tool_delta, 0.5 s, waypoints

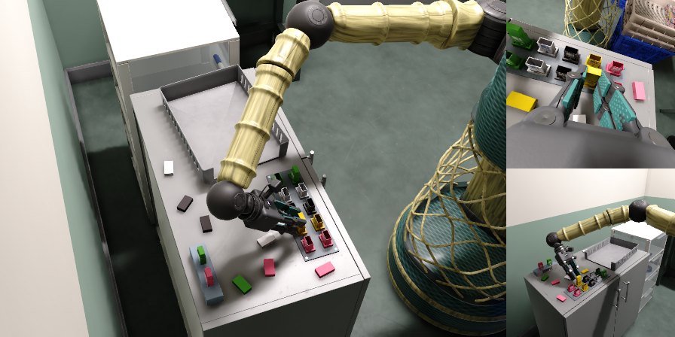R 116 1204 813, 68 69 25, 34 1 -94, 23. Base. Camera 1264, 1 78 63, 100 -2 0

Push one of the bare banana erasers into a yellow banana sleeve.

R483500517500499500492
